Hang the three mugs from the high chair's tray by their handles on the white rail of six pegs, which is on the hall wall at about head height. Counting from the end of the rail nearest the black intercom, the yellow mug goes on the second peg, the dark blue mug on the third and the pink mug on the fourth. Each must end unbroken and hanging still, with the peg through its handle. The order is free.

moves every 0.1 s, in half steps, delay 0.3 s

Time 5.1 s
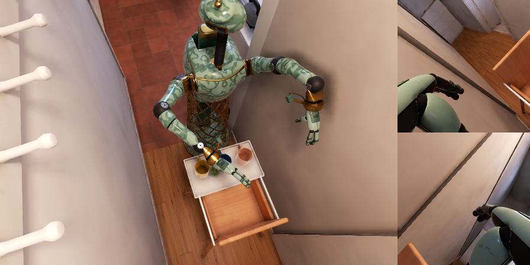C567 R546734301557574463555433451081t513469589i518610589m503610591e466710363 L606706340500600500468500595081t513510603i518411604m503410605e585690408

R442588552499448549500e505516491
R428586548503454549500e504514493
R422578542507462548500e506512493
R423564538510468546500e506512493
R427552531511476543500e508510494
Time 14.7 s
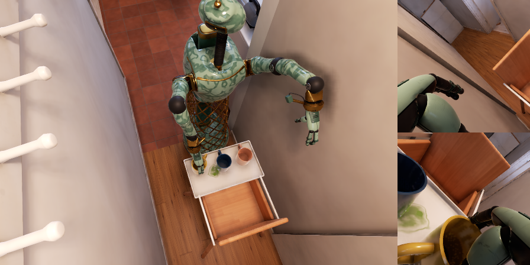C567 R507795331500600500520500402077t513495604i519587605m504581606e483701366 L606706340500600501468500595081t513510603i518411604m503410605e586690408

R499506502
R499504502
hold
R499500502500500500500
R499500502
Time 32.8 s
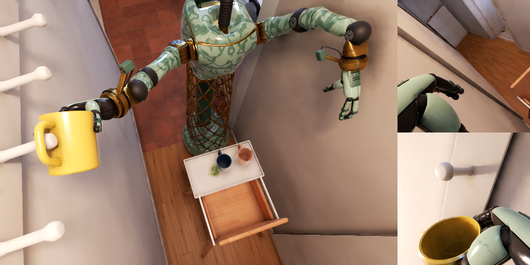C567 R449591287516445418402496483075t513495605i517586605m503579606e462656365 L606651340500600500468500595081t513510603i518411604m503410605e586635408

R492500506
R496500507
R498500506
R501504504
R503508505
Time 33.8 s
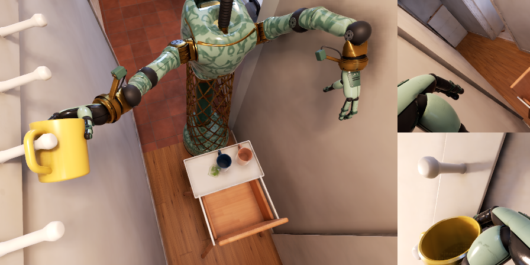C567 R445594285516445418401497483075t512495605i517586605m503579606e461656365 L606651340500600501468500595081t513510603i518411604m503410605e586635408

R502502509t502518503i500493502m500493500
Rt500499500i500501500m501500500
Rt500499500i500502500m500501500
Rt500499500i500502499m500502500
Rt500498500i500503499m500503500
R504502509t500494497i500508496m500512498
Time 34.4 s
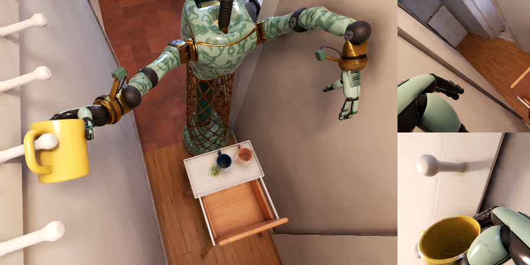C567 R445594285516445418401497483079t513492604i517588605m503581606e462657365 L606651340500600500468500595081t513510603i518411604m503410605e586635408

Rt500492496i500506497m500513497
Rt500496498i501501499m500509497
Rm501502499
Ri501503498
Ri501505497
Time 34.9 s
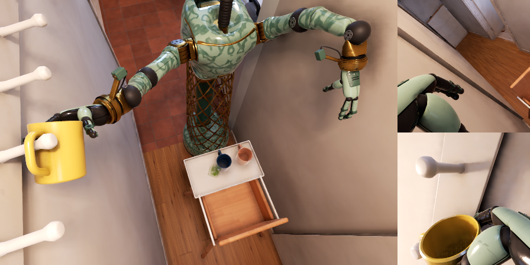C567 R445594285516445418401497483081t513485601i517592603m503593604e461657365 L606651340500600501468500595081t513510603i518411604m503410605e586635408

Ri501506497
Ri500505496
hold
Ri500500499
Ri500499501
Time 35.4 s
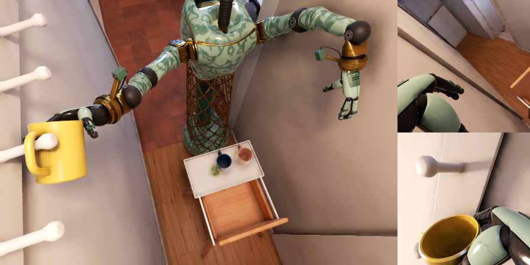C567 R445594285516445418401497483081t512485601i518592603m504594603e461657365 L606651340500600500468500595081t513510603i518411604m503410605e586635408

R499502510i500498502
R500504515
R500510521
R500518531
R497526541
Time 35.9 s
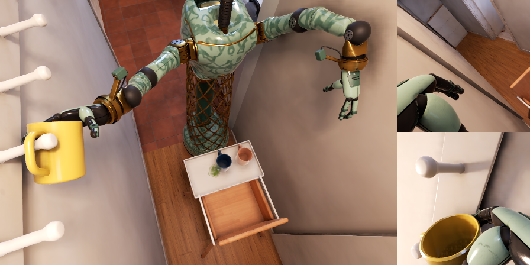C567 R445594285516445418401497483081t512485601i518594602m504594603e461657365 L606651340500600500468500595081t513510603i518411604m503410605e586635408

R497534547
R502546546
R508558540
R515568529
R522576519
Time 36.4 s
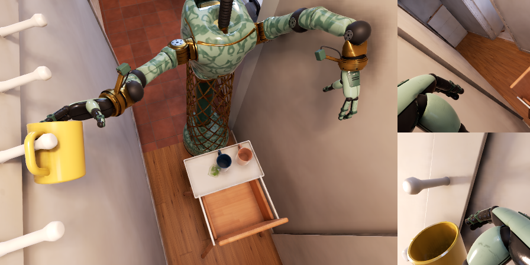C567 R444602294516445418401497483081t512485601i518593602m504594603e450665368 L606651340500600501468499595081t513510603i518411604m503410605e586635408

R522568510
R517548507
R510526507502500501500
R505510505
hold
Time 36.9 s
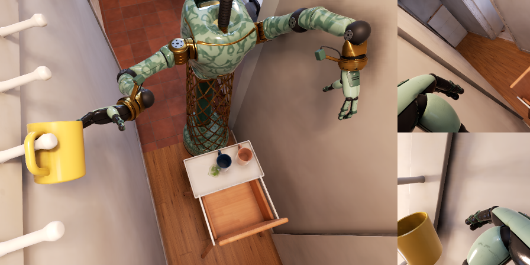C567 R448620299516444418401497483081t512485601i518593602m504594603e440675376 L606651340500600501468499595081t513510603i518411604m503410605e586635408

hold
hold
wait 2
R502496501
hold
hold
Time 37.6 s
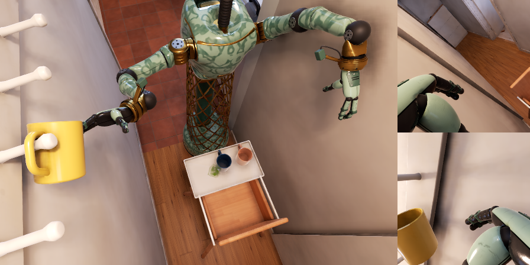C567 R449622300516445418401497483081t512485601i518593602m504594603e439676377 L606651340500600500468500595081t513510603i518411604m503410605e586635408

hold
R504504501501498496500t500495498i500505497m500505497
R509512496502494492500
R515520492504490487500
R518528486505486481500t500499499
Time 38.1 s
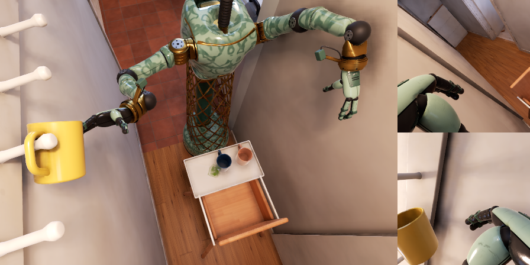C567 R449622299516445418401497483081t512485601i518593602m504594603e439675377 L606651340500600500468500595081t513510603i518411604m503410605e586635408

R522534481507484475500
R524540480508482471500
R526542480511480470500
R526542480511480470500
R526544482511484470500
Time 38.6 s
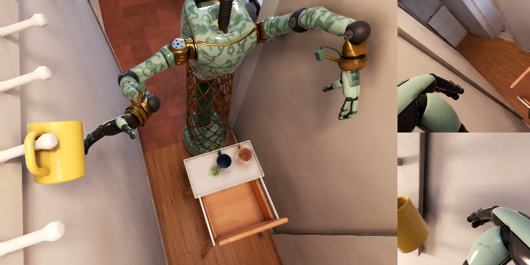C567 R452629295516446417404513473081t512481599i518598599m504599601e441676375 L606651340500600500468500595081t513510603i518411604m503410605e586635408

R528546483511486468500
R529546485511486468500
R529546485513486468500
R530546488513486468500e521514485
R530546490514488466500
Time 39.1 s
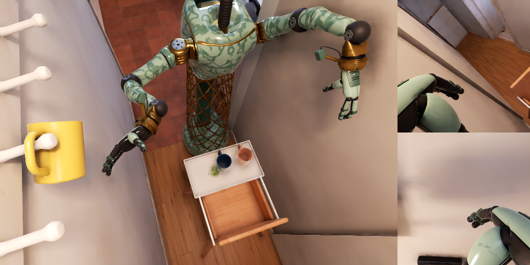C567 R459641288514450415419543461081t512481599i518598599m504599601e443678372 L606651340500600500468500595081t513510603i518411604m503410605e586635408

R530548490514490466500
R531548492516492467500
R531550494516494467500
R532548497516494467500
R532548498516494467500
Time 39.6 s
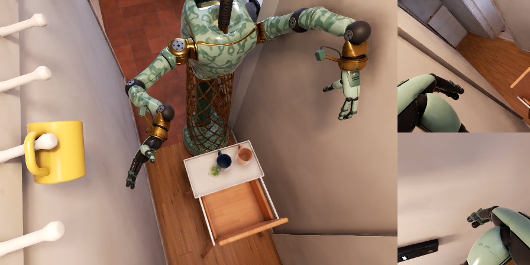C567 R467655283510456410442570459081t512481599i518598599m504599601e447680369 L606651340500600500468500595081t513510603i518411604m503410605e586635408

R532550498517496469500e516502488
R533548501517498468500e518502488
R534548503517498468500e520510487
R534550505519498468500
R535548508521500469500
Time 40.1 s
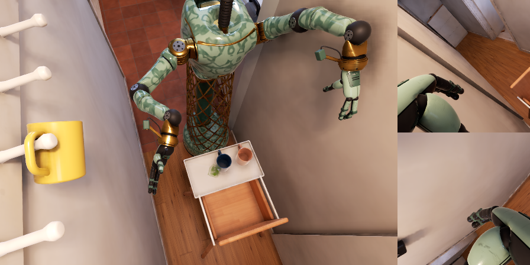C567 R475670281502469405469590470081t512481599i518598599m504599601e450682366 L606651340500600500468500595081t513510603i518411604m503410605e586635408

R535546510521502471500
R534548512521504471500e520500487
R536548512521504471500
R535544514521504471500
R535544516523504471500
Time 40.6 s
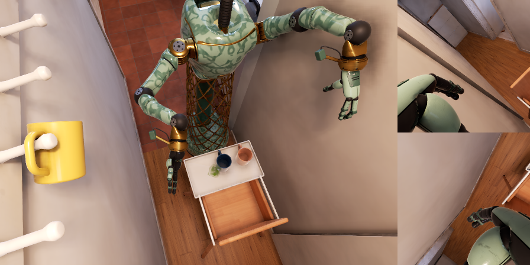C567 R484684281495487401499599487081t512481599i518598599m504599601e454685364 L606651340500600500468500595081t513510603i518411604m503410605e585634408

R536544519525506472500
R535544522526508474500
R537542523526508474500
R537540525526508474500e524504490
R536538527525510476500e521500491
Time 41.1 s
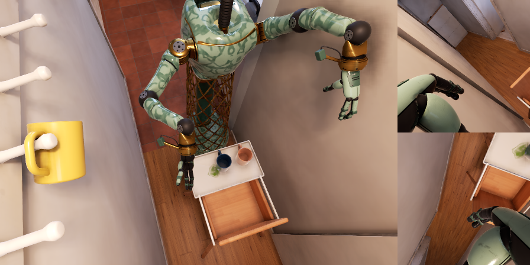C567 R494698284490511401527596508081t512481599i518598599m504599601e458686362 L606651340500600501468500595081t513510603i518411604m503410605e585635408

R536536529525510476500e526508491
R536536529527510477500e527510491
R535534531529512479500e529510492
R534532533528512481500
R536532535530512481500
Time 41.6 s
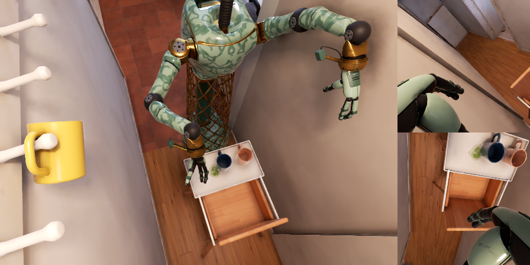C567 R504710290487538408551582526081t512481599i518598599m504599601e463688360 L606651340500600500468500595081t513510603i518411604m503410605e585635408

R536528535530512481500e525498492
R533526536530512483500e523496492
R533524538532514484500
R533520538531514486500
R532520540533514486500
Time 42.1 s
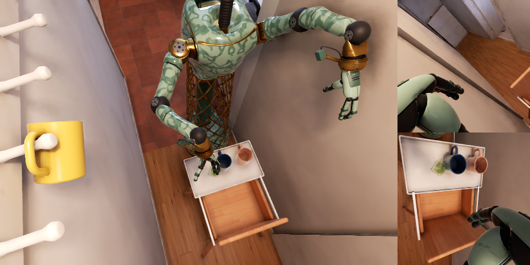C567 R514720299487564424569561540081t512481599i518598599m504599601e468690359 L606651340500600500468500595081t513510603i518411604m503410605e585634408

R532518540532514488500
R532514542532512490500
R530512542534512491500
R530510542534514491500
R529508544533514493500e528496497
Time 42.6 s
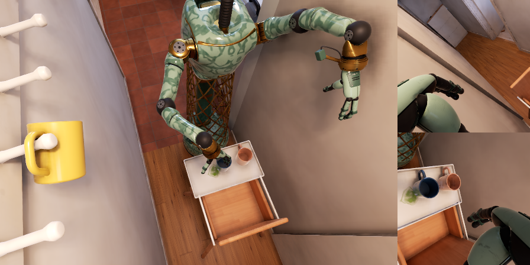C567 R522727309488585449581538544081t512481599i518598599m504599601e474692358 L606651340500600501468500595081t513510603i518411604m503410605e585635408

R527506543535514495500
R524504540535514495500
R525500542535512495500
R524498542534512499500
R522496539535512500500
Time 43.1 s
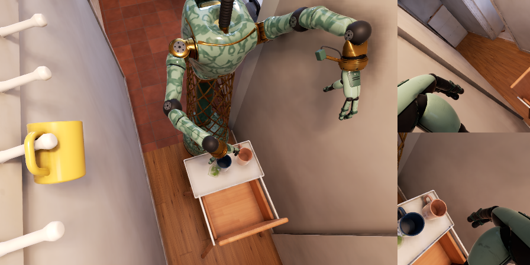C567 R531730321490598481589518542081t512481599i518598599m504599601e480692357 L606651340500600500468500595081t513510603i518411604m503410605e585634409

R521496537531510500500
R516496533525508501500
R509496526519506499500
R505498518513504499500
hold
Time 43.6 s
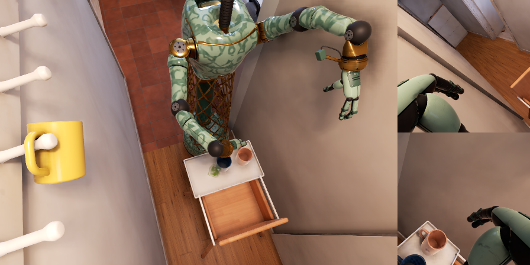C567 R538730331491599514594503535081t512481599i518598599m504599601e487692357 L606651340500600500468500595081t513510603i518411604m503410605e585634409

hold
R498500508500500500500
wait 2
R498504506e507494498 L498508508e503518488
R498512506e507504498 L498518508e503526488
R498520506e508518500 L498528508e503534488
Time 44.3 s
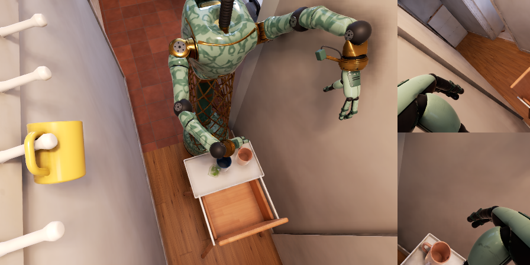C567 R540730335491596525595500532081t512481599i518598599m504599601e489693357 L606651340500600500468500595081t513510603i518411604m503410605e585634409

R498530506e510530501 L498536508e505542491
R498540506e510536501 L498544508e504546493
R498548506e510540501 L498552508e500542500
R498550506e510542501 L496554507e498538501
R498546508e510540501 L496548507e501544496
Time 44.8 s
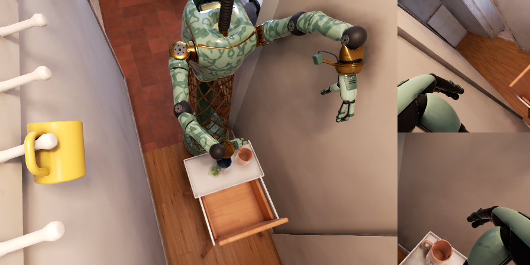C567 R540734335492597525595500532081t512481599i518598599m504599601e489697357 L606656340500600500468500595081t513510603i518411604m503410605e585639408

R498540508e508538500 L498542508e503548488
R498538506e510538501 L498542506e503548488
R498536506e510536501 L498540506e503548488
R498538506e508536500 L500542506e505546491
R496538505e508536500 L498542506e505548491
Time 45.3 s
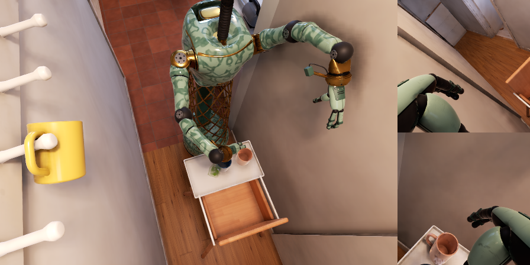C567 R540748335492597525595500532081t512481599i518598599m504599601e489709357 L606669340500600500468500595081t513510603i518411604m503410605e585649410

R496536505e508536500 L498538506e503550488
R498538506e508536500 L498540506e503546490
R498538506e508534500 L496542507e502544492
R498536506e508534500 L498540508e503548488
R498538506e508538500 L498540506e503550488
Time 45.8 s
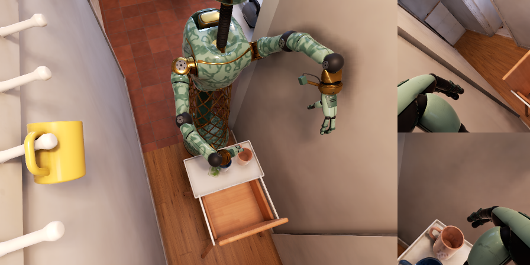C567 R540757335491597525595500532081t512481599i518598599m504599601e489720357 L606679340500600500468500595081t513510603i518411604m503410605e585660410

R498536506e508538500 L498540506e503550488
R498540506e508538500 L498544506e503548490
R498540506e508538500 L498544506e503548490
R498538506e508538500 L498540506e503548488
R498538506e508536500 L498540506e503548490
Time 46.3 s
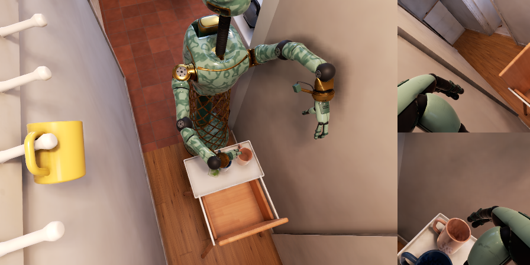C567 R540769335492597525595500532081t512481599i518598599m504599601e489730357 L606691340500600500468500595081t513510603i518411604m503410605e585671410

R498538506e508536500 L498542506e503548490
R498538506e508538500 L498542506e505548491
R498538506e508538500 L498542506e505548491
R498534506e508536500 L498538506e504552487
R498526506e507532498 L498530506e507560477
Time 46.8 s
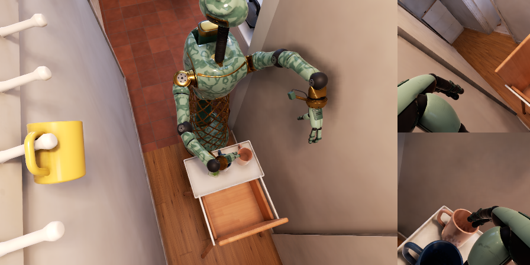C567 R540780335491597525595500532081t512481599i518598599m504599601e489741357 L606702340500600500468500595081t513510603i518411604m503410605e585682410

R499516504e506520500 L498520506e506546479
L498510506
hold
R498502508
hold
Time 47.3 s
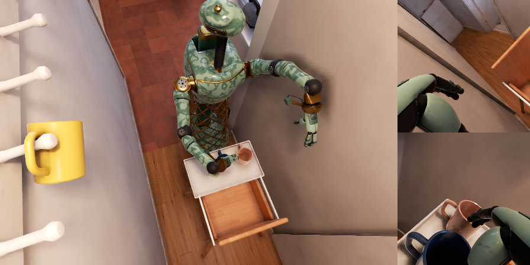C567 R540788335491597525595500532081t512481599i518598599m504599601e489751357 L606710340500600500468500595081t513510603i518411604m503410605e585694408

hold
R498512506
R498524506
R498536506
R498544506
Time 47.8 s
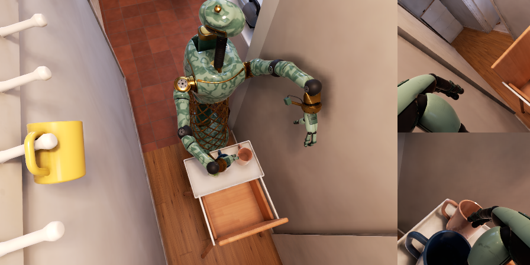C567 R540789335491597525595500532081t512481599i518598599m504599601e489751357 L606710340500600500468500595081t513510603i518411604m503410605e585694408

R498540506
R498528506
R498516506
hold
hold
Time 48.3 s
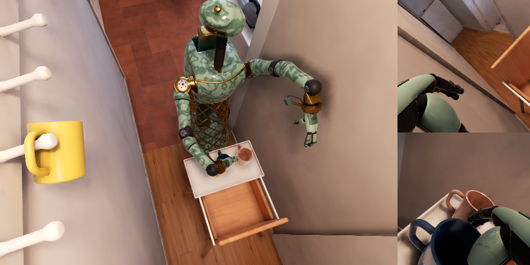C567 R540798335491596525595500532081t512481599i518598599m504599601e490755358 L606710340500600500468500595081t513510603i518411604m503410605e585694408

hold
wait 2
R496498507
R494498507
hold
hold
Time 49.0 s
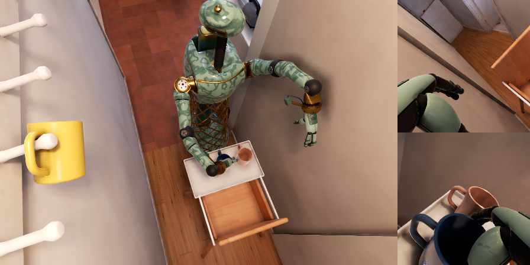C567 R540800335491597525595500532081t512481599i518598599m504599601e491755358 L606710340500600500468500595081t513510603i518411604m503410605e585694408

hold
Rt500506503i500493504m500494503
hold
Ri500492504
Rt500503502i500497501m500495503
Rt500501500m500496502
Rt501500499m500495501
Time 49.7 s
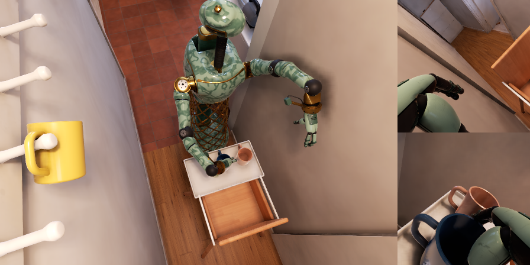C567 R539800335491596525595500532081t512483600i518595601m504596602e490756358 L606710340500600500468500595081t513510603i518411604m503410605e585694408

Rm500495500
Rm500495500
Rt500498499m500494500
Rt500498499m500494500
Ri500501500m500494500
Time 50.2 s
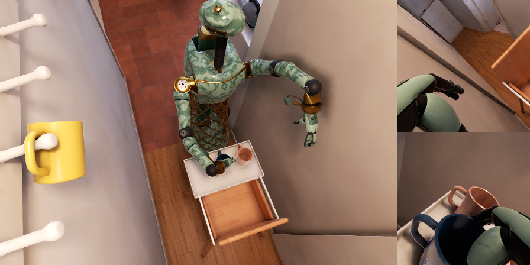C567 R539800335491596525595500532081t513487601i518592603m504588605e490756358 L606710340500600500468500595081t513510603i518411604m503410605e585694408

Rt500505502i500496501m500498500
Rt500519505i500487504m500494501
Rt500532504i499479504m500490500
Rt500532503i499480503m500487500
Rt501529502i499479503m500482498
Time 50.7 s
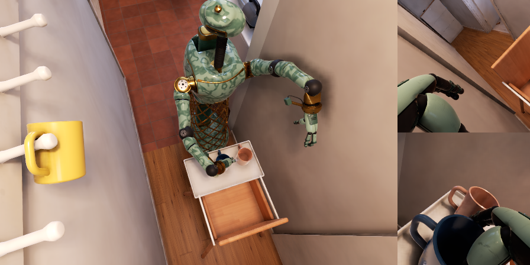C567 R539800335491596525595500532081t513485600i518592603m504581605e490756358 L606710340500600500468500595081t513510603i518411604m503410605e585694408

Rt501529502i499479504
Rt501530502
hold
R496500505m500485498 L497500503
R496494505e506492502 L497494503e502498492
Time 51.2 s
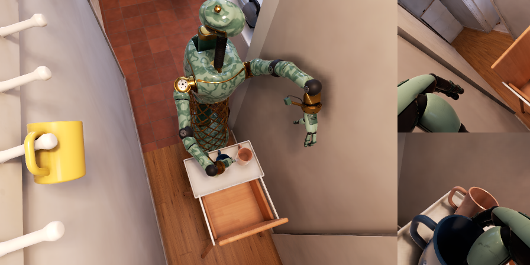C567 R539800335492596525595500532076t513494603i518586605m504580605e490755358 L606710340500600500468500595081t513510603i518411604m503410605e585694408

R497484503e506482502 L496484505e501482498
R498470506e508470500 L498474508e503474497
R500458508e506460500 L498466508e505472491
R498450508e506454500 L498456508e505476481
R498444506e507452498 L498450508e509490467
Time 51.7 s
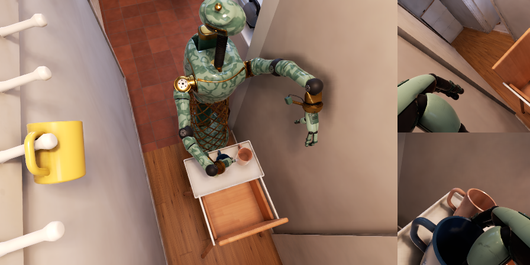C567 R539798335492596525595500532081t513491603i518590604m503580606e490754358 L606708340500600501468499595081t513510603i518411604m503410605e585692408

R498448506e509452498 L498456506e508488471
R498454506e508454500 L498464506e503472488
R498458506e508456500 L498466508e501464496
R498456506e510458501 L498464508e502468492
R498454506t500532502i499473504e510456501 L498462508e503468490
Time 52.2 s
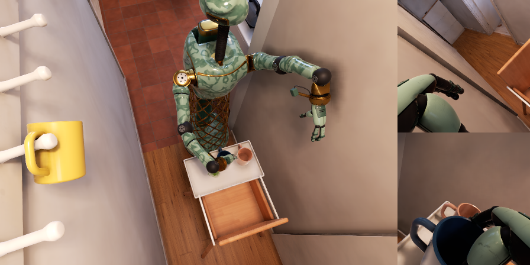C567 R539785335491597525595500532081t513491603i518590604m503580606e489742358 L606694340500600500468500595081t513510603i518411604m503410605e586685404

R498456508e508454500 L498462508e502466492
R498456506e508454500 L498462508e504464495
R498454506e511454499 L498462508e504464495
R498452506e508454500 L497460510e502464494
R498458508i498475504m502483499e508454500 L497464510e499460498
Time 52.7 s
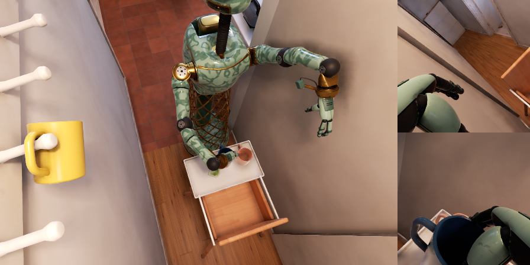C567 R539773335492597525595500532079t512492603i518587605m503580606e489731358 L606683340500600501468500595081t513510603i518411604m503410605e586673404

R498458508e510456501 L498464508e501462496
R498452506e510454501 L497460510e503468490
R498454506e511454499 L497462510e502466492
R498458508e510456501 L498466508e501464496
R500454508e508454500 L498462508e504468493
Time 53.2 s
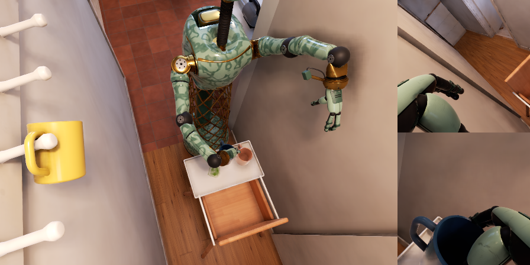C567 R539761335492597525595500532080t512493603i518590604m504580606e489719358 L606671340500600500468500595081t513510603i518411604m503410605e586661405

R498452508e509452498 L497460510e505466491
R498456506t502530502i498471504e511454499 L497464510e501462496
R498458506e513456499 L497464510e501464496
R498460508e512456501 L497468510e499458502
R498466508e512460501 L498476508e494444515
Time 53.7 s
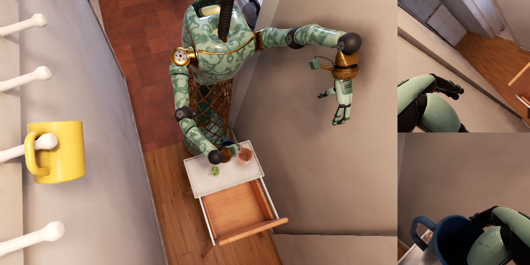C567 R539750335492597525595500532080t512492603i518590604m504580606e489707358 L606660340500600500468500595081t513510603i518411604m503410605e587649404

R498476508e512468501 L497484510e495458511
R498486508 L497494510e501488496
Le505508489
hold
hold
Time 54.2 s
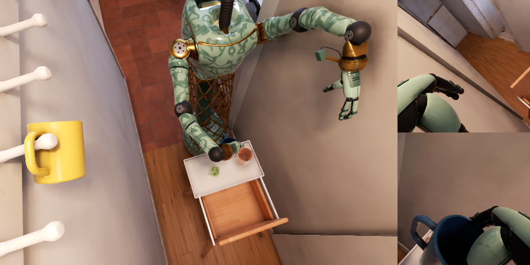C567 R539741335492597525595500532079t513492603i517587605m504580606e490697359 L606651340500600500468500595081t513510603i518411604m503410605e585635408

R498496508
hold
R494496507498500499500t500529502i500474504m500483498
R490494506494498500500
R485494502487494501500
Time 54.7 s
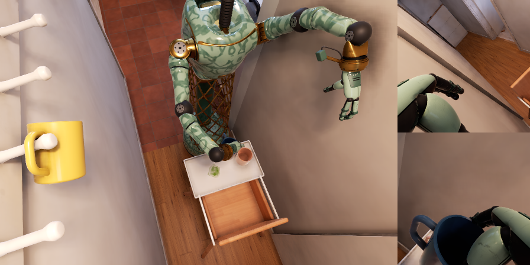C567 R539741335491597525595500532078t513493604i517587605m504580606e490696358 L606651340500600501468499595081t513510603i518411604m503410605e585634408

R480494497481490501500
R473492492474486503500
R468490489470484504500
R466488488470482504500t500528502i498470504
R466486488469480506500
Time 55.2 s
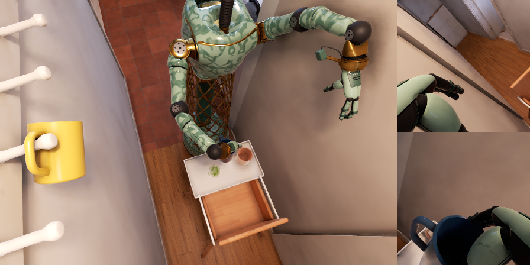C567 R536741333490599513593505537080t513493603i518590604m503580606e486696358 L606651340500600500468500595081t513510603i518411604m503410605e585634409

R466486486469480508500
R467484484469480508500
R465480486471480508500
R465480486472480511500
R465478484472478511500
